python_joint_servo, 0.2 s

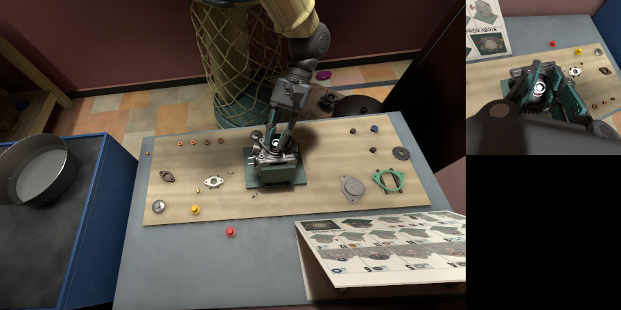R joints 139 42 2 120 -117 -65 -34, 626 -578 183, 18 -68 -71, -97 -26 0, 20. Torso joints 743. Camera 785 -843 670, -39 29 -87, 74 67 -10
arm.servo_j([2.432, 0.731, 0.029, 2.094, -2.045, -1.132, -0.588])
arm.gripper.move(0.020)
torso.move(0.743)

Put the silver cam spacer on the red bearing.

arm.servo_j([2.407, 0.738, 0.037, 2.087, -2.063, -1.132, -0.574])
arm.gripper.move(0.017)
torso.move(0.744)
